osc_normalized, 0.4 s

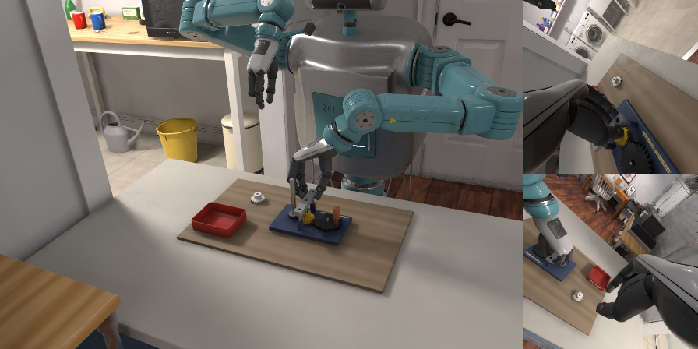R 482 -45 240, 0 0 -100, 100 8 0, 12, tips 15 27 125, 16 66 125, 6 44 75. L 565 118 80, 17 2 -98, -14 99 0, 13, tips 15 -31 124, 22 -58 125, 4 -60 125. Base. Camera 1330 564 614, -70 -53 -48, -57 82 -7

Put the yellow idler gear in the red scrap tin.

[0.291, 0.439, -0.118, 0.000, 0.001, 0.431, 0.74, 0.000, 0.000, 0.000, 0.000, 0.000, 0.000, 0.000, 0.000, 0.000, -0.042, 0.303, 0.260, 0.000, 0.000, 0.000, 1.00, 0.000, 0.000, 0.000, 0.000, 0.000, 0.000, 0.000, 0.000, 0.000, 0.000, 0.000, 0.000]
